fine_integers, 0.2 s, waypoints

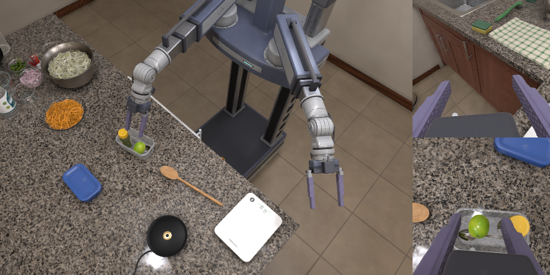R 689 -31 1075, 48 12 -87, 24 -97 0, 52. L 458 658 1162, 56 66 -50, 76 -65 0, 80. Camera 962 598 2081, -38 -35 -86, -70 71 2
68861,-3074,107547,-29526,-3605,-7896,5175,45807,65828,116243,-21833,-10129,-12608,8000

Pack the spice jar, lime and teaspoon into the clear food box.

done
